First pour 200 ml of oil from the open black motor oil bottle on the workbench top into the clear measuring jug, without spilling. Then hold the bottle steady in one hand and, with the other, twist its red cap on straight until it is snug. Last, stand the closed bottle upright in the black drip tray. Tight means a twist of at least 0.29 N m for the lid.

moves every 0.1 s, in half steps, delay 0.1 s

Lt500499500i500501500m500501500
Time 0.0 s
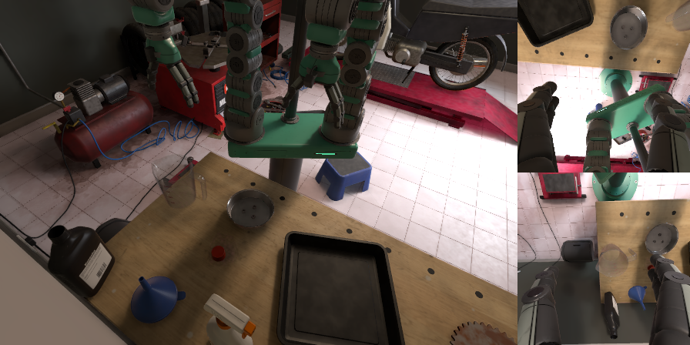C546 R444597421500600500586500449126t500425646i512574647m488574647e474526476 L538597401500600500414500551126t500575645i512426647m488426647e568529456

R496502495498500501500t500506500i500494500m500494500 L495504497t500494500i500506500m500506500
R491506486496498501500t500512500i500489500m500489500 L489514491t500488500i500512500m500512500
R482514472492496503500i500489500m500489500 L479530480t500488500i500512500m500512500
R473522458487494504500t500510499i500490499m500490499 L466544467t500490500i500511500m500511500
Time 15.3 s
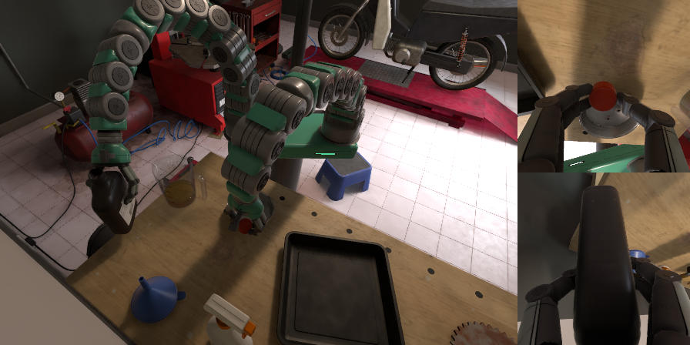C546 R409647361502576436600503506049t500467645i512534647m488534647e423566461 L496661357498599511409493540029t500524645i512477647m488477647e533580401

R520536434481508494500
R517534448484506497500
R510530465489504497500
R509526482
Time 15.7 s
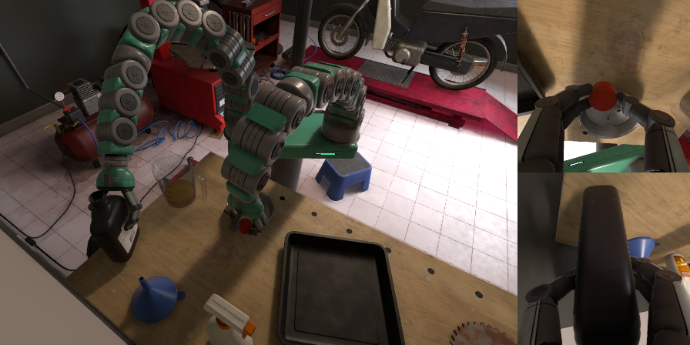C546 R412655350501569428600500501049t500468645i512534647m488534647e420574453 L496661357498599511409493540029t500524645i512477647m488477647e533580400

R506520492
R506514498498500501500
R503508501
R503504501
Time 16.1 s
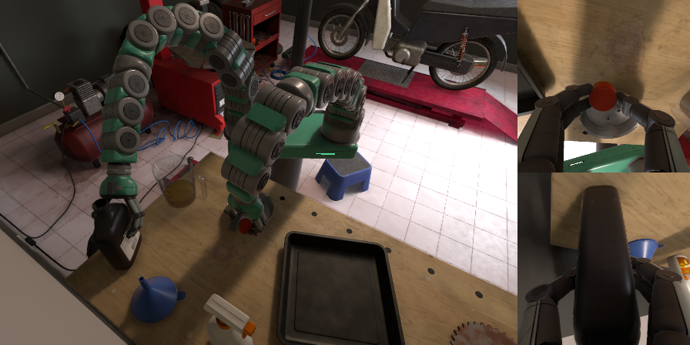C546 R412658349500568427600500501049t500468645i512534647m488534647e420576452 L496661357498599511409493540029t500524645i512477647m488477647e533580400

Lt500471487i500525490m500525490
hold
hold
R501496502
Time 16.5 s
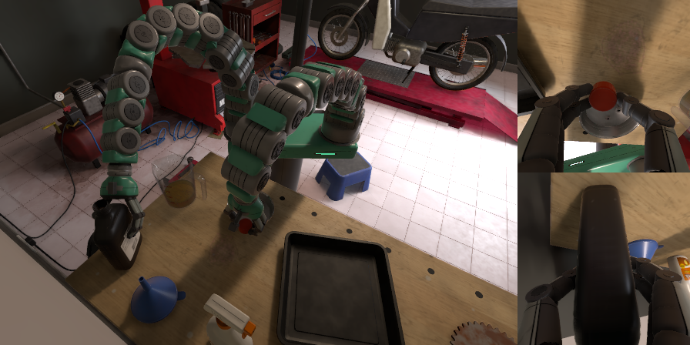C546 R412659349500568427600500501049t500467645i512534647m488534647e419577452 L496661357498599511409493540029t500524645i512477647m488477647e533580400

hold
hold
hold
hold
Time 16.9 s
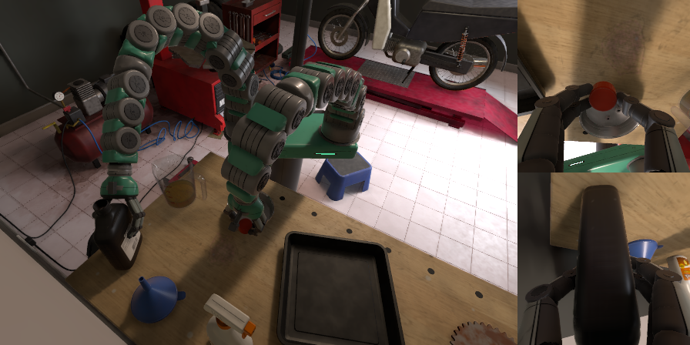C546 R412659349501568427600500501049t500468645i512534647m488534647e419577452 L496661357498599511409493540029t500524645i512477647m488477647e533580400

hold
hold
hold
R501496502t500530489i500475493m500475493
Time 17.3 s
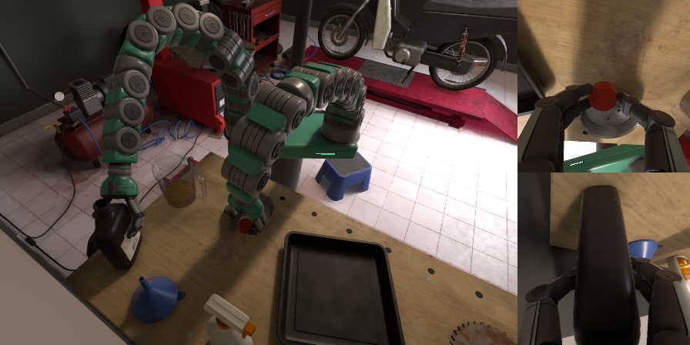C546 R412658349501568427600500501049t500468645i512534647m488534647e419577452 L496661357498599511409493540029t500524645i512477647m488477647e533580400

R500500500t500515497i500488498m500488498
Rt500499500i500500501m500500501
Ri500501500m500501500
Rt500499500i500502500m500502500
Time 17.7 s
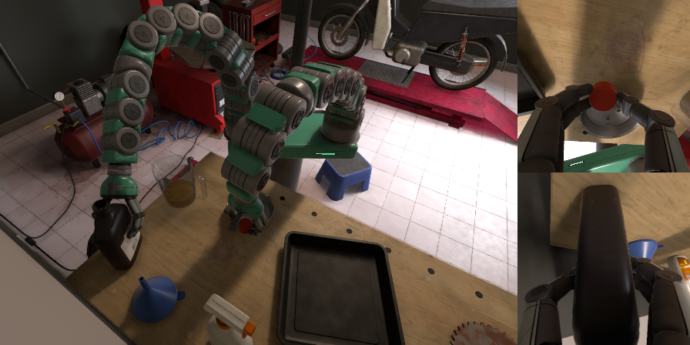C546 R412658349501568427600500501052t500465645i512535647m488535647e419577452 L496661357498599511409493540029t500524645i512477647m488477647e533580400

Rt500500499i500502499m500502499
Rt500499500i500503500m500503500
Rt500495500i500504500m500504500
Rt500495500i500503500m500503500
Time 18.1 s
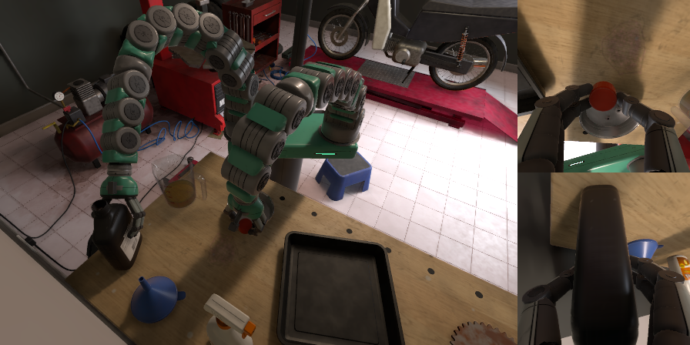C546 R412658349501568427600500501057t500463645i512537647m488537647e419577452 L496661357498599511409493540029t500524645i512477647m488477647e533580400

hold
Rt500499500
R501498502t500495501i500506500m500506500
R500496506t500490501i500511500m500511500
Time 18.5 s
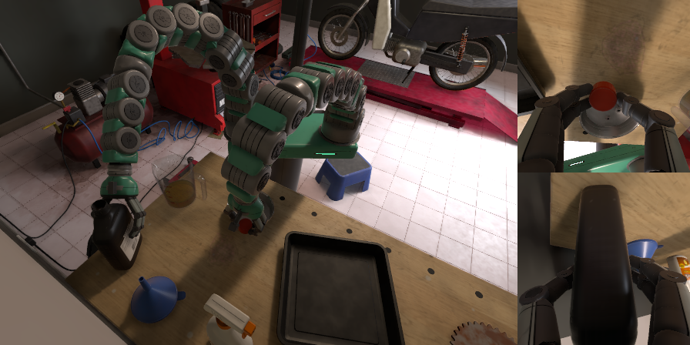C546 R413658349501568427600500501065t500458645i512540647m488540647e419576452 L496661357498599511409493540029t500524645i512477647m488477647e533580400

R499488515t500485500i500516500m500516500
R499478523t500482500i500518500m500518500
R499462536t500480499i500519499m500519499
R500446551t500481500i500515500m500518500
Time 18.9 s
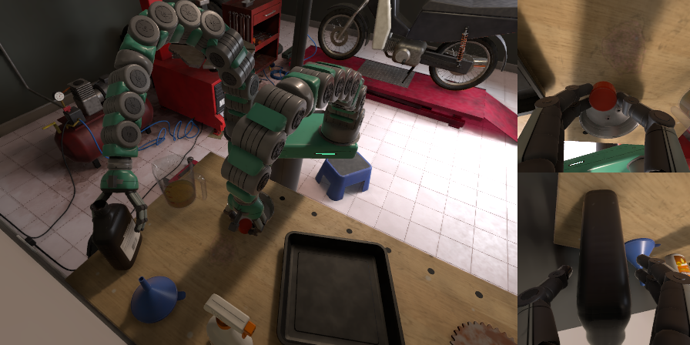C546 R412654354500568427600500501104t500439646i512560647m488560647e420573458 L496661357498599511409493540029t500524645i512477647m488477647e533580400

R501436561502502499500t500488500i500514499
R505430566503504497500m500508500
R511432566507508496500t500497500
R521438565512514492500i500501500
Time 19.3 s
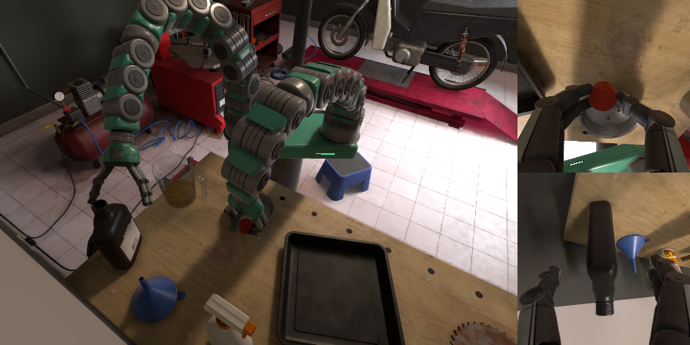C546 R413641366499569427600499498126t500427646i512574646m488574647e424565469 L496661357498599511409493540029t500524645i512477647m488477647e533580400

R531448561518522490500
R538452559520526489500
R542462556522528489500
R540468550521530487500
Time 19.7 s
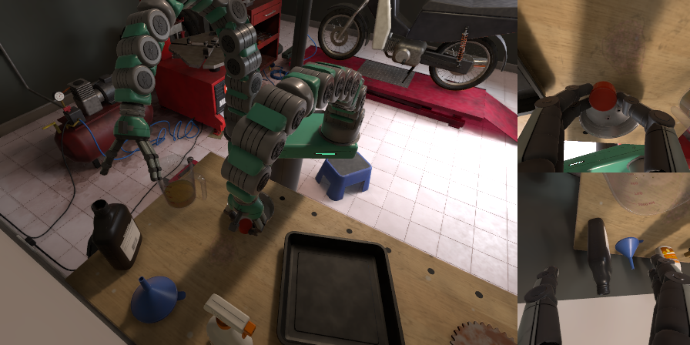C546 R420631379493577437598494481126t500424646i512574646m488574647e440551477 L496661357498599511409493540029t500524645i512477647m488477647e533580400

R537482541523530486500
R533494529523528486500
R529504524523528486500e563474456
R525510519523530488500e557482449
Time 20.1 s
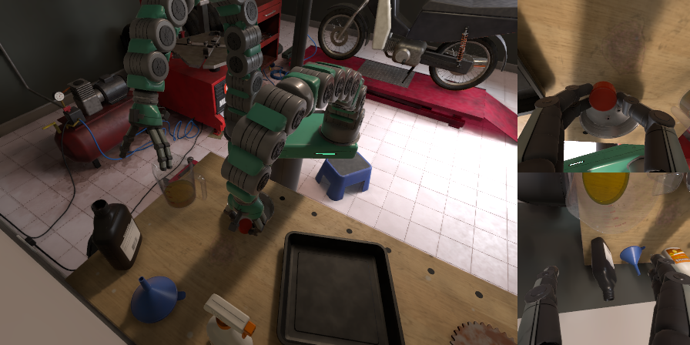C546 R428628388488588454589489456126t500424646i512574646m488574647e461540472 L496661357498599511409493540029t500524645i512477647m488477647e533580400

R524514515523530488500e546490449
R523514513522530489500e538494449
R522516516523530486500e534498451
R522516516523528486500
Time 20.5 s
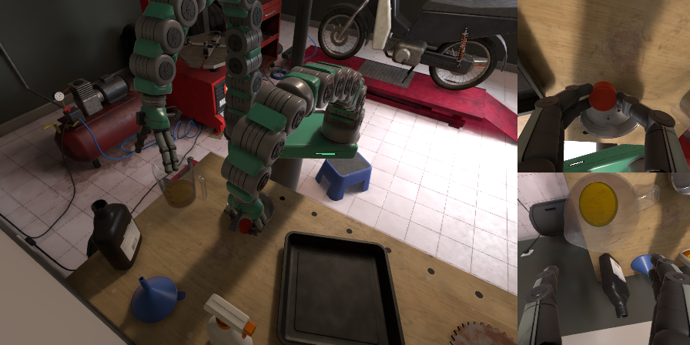C546 R432631392487594469578491438126t500424646i512574646m488574647e468538465 L496661357498599511409493540029t500524645i512477647m488477647e533580400

R522516516522528489500
R522514516522530489500
R520512515520528489500
R518514515519524487500
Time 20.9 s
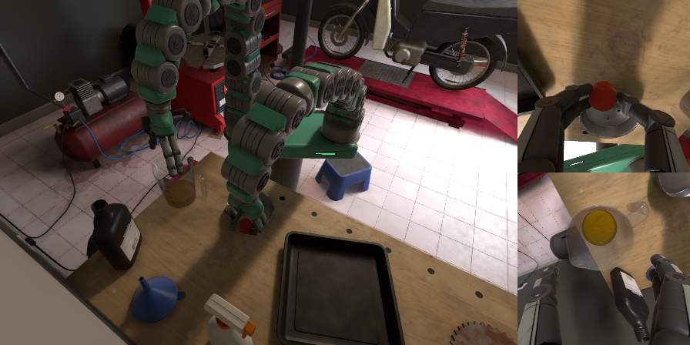C546 R438635396491599489560496420126t500424646i512574646m488574647e475539453 L496661357498599511409493540029t500524645i512477647m488477647e533580400

R514512510514518491500
R509508508511512494500
R503502503506506498500
hold
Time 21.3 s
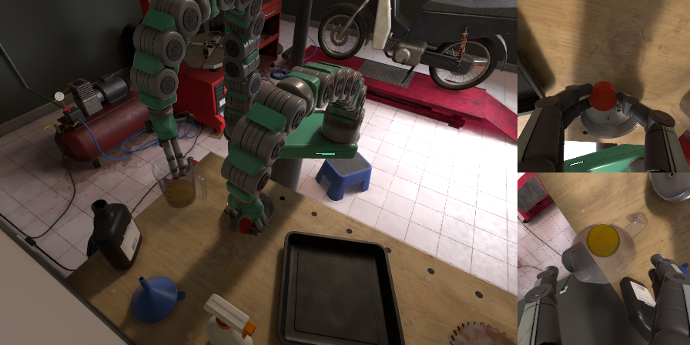C546 R440637398495600497552500415126t500424646i512574646m488574647e475540448 L496661357498599511409493540029t500524645i512477647m488477647e533580400

hold
hold
R500500500
hold
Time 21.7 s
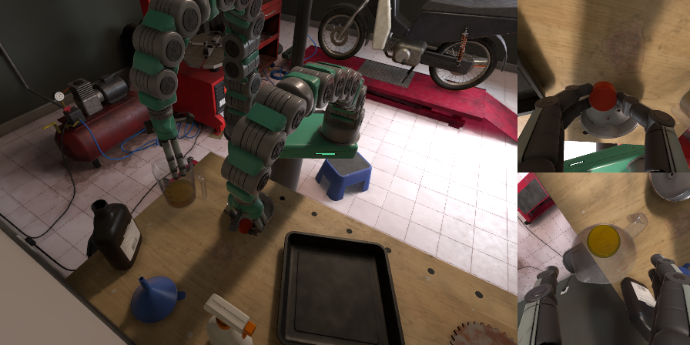C546 R440637398495600497552500415126t500424646i512574646m488574647e475540448 L496661357498599511409493540029t500524645i512477647m488477647e533580400

hold
R500506500
R500514500
R501524502
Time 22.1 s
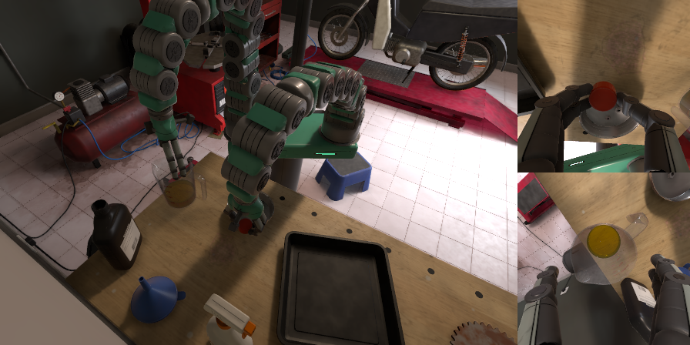C546 R440638398495600498552500415126t500424646i512574646m488574647e475541448 L496661357498599511409493540029t500524645i512477647m488477647e533580400

R499532503
R498536501
R501538502
R501530502
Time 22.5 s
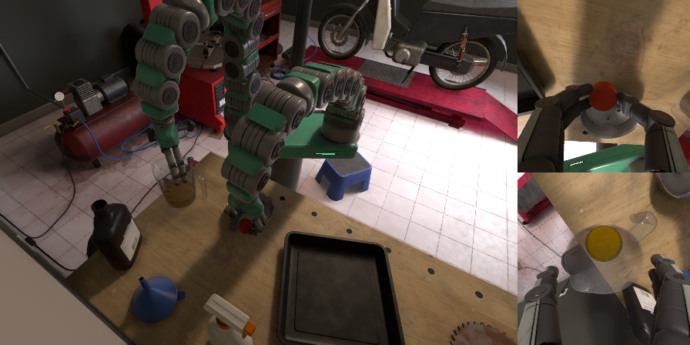C546 R440644398495600497552500415126t500424646i512574646m488574647e474543446 L496661357498599511409493540029t500524645i512477647m488477647e533580400

R500522500
R499514498
R500508500
R500504500
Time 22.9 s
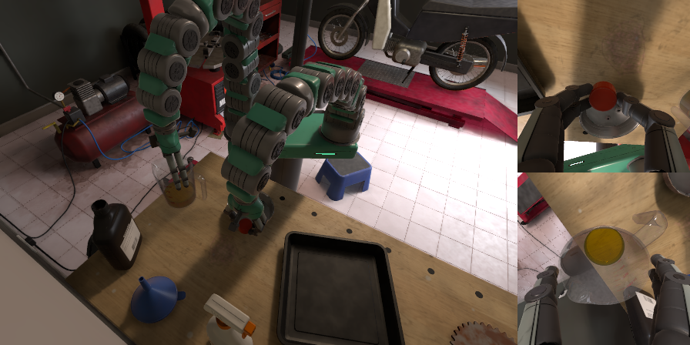C546 R440649398495600497552500415126t500424646i512574646m488574647e473545445 L496661357498599511409493540029t500524645i512477647m488477647e533580400

Rt500503500i500497501m500497500
Rt500505500i500494501m500495500
Ri500495500
Rt500503499i500496499m500496499
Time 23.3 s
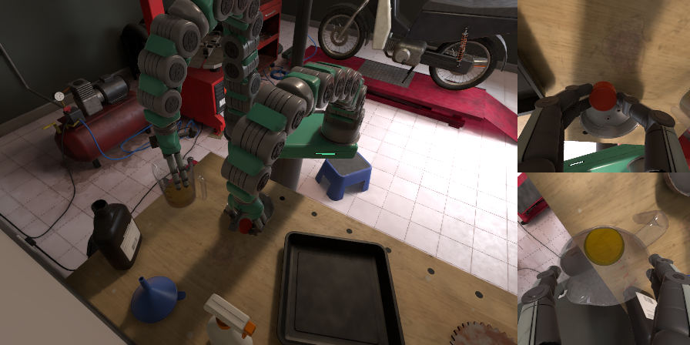C546 R440649398495600497552500415125t500428646i512570647m488570647e473545445 L496661357498599511409493540029t500524645i512477647m488477647e533580400

Rt500503499i500497499m500496499
Rt500503500i500496500m500496500
Rt500504500i500495500m500495500
Rt500504500i500495500m500495500
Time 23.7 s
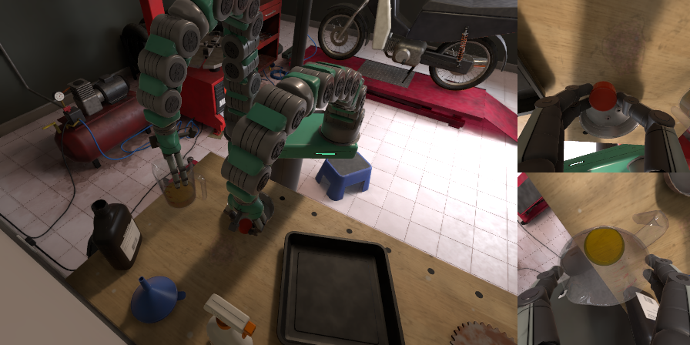C546 R440649398495600497552500415116t500432646i512566647m488566646e473545445 L496661357498599511409493540029t500524645i512477647m488477647e533580400

Ri500499500m500499500
Rt500505501i500495501m500495501
Rt500519504i500485503m500485503
Rt500532503i500474503m500474503
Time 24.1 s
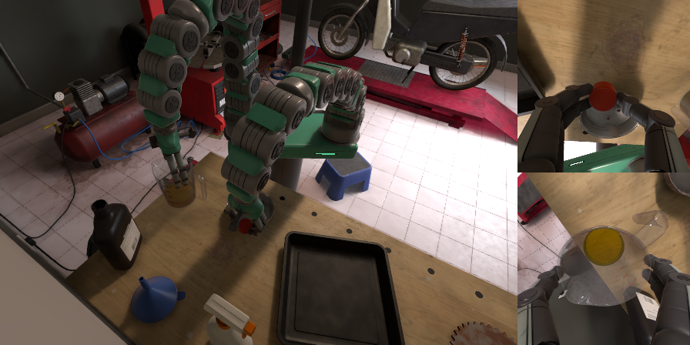C546 R440649399495600497552500415113t500434645i512564646m488564646e473545445 L496661357498599511409493540029t500524645i512477647m488477647e533580400

Rt500536502i500472502m500472502
Rt500536500i500471501m500471501
hold
hold
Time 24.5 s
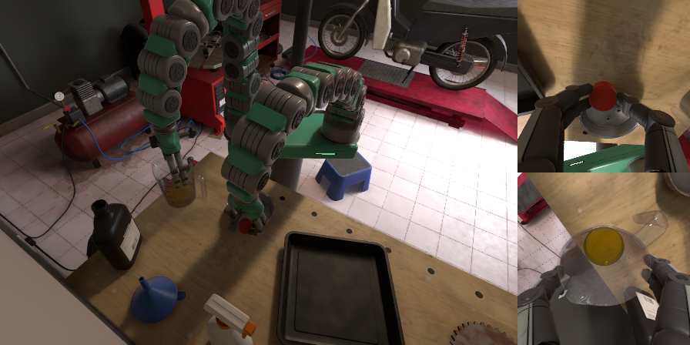C546 R440649399495600497552500415109t500436646i512563647m488563647e473545445 L496661357498599511409493540029t500524645i512477647m488477647e533580400

Rt500535501i500470501
hold
hold
hold
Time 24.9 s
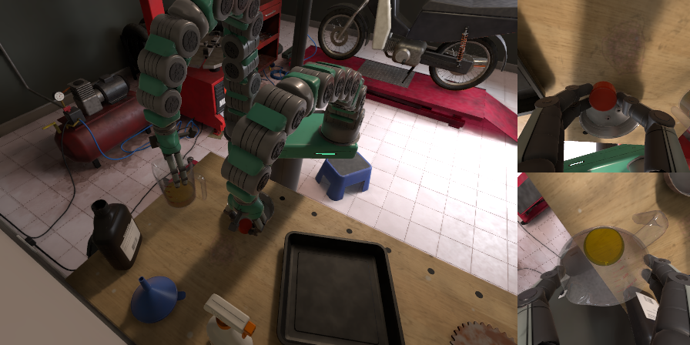C546 R440649399495600497552500415109t500436646i512563647m488563647e473545445 L496661357498599511409493540029t500524645i512477647m488477647e533580400

R502494499
R501488497499502498500
R500476494
R499466485499502496500
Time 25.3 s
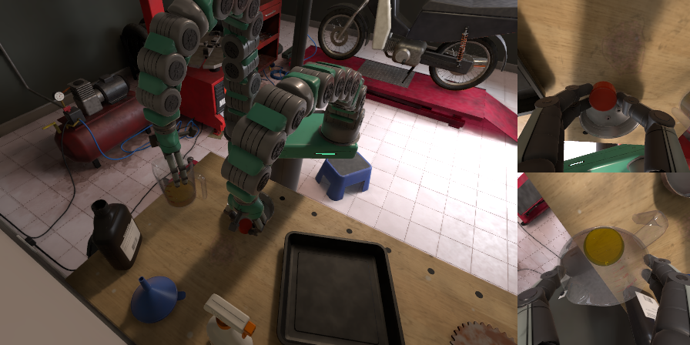C546 R440648398496600497551500414109t500436646i512563647m488563647e473545445 L496661357498599511409493540029t500524645i512477647m488477647e533580400

R501456472496502493500
R501450460494504487500
R498450444492504482500
R494450426488506477500
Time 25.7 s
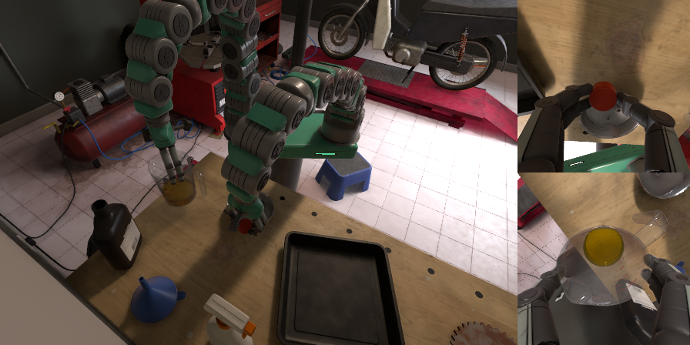C546 R440637389504600493549492413109t500436646i512563647m488563647e467542444 L496661357498599511409493540029t500524645i512477647m488477647e533580400

R490454419487508473500
R485454416487508473500 Lt500471488m500526489
R480456414486508471500
R477454413484510470500
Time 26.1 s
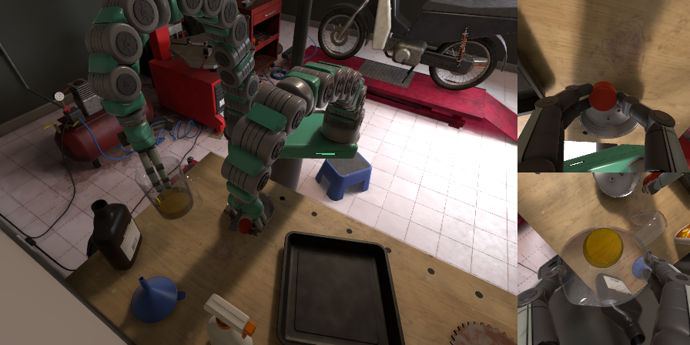C546 R438627371523596484541475412109t500436646i512563647m488563647e450544437 L496661357498599511409493540029t500524645i512477646m488478646e533580401

R475456413484510470500
R478456415484508472500
R478458415484508472500
R477460419484510470500
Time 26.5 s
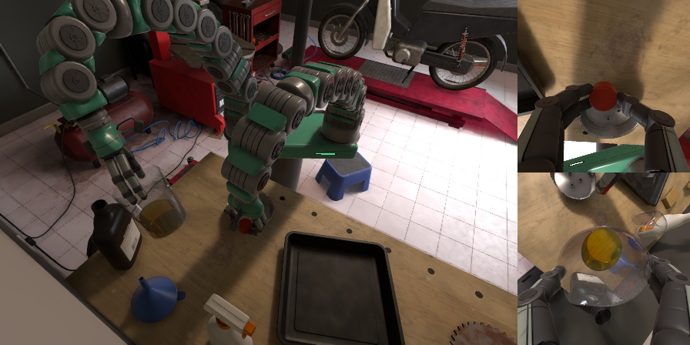C546 R433617353541587473528459413109t500436646i512563647m488563647e434552427 L496661357498599511409493540029t500524645i512478646m488478646e533580401

R476462428484510472500
R477472444485506473500
R477478461485504475500
R479488480486504477500
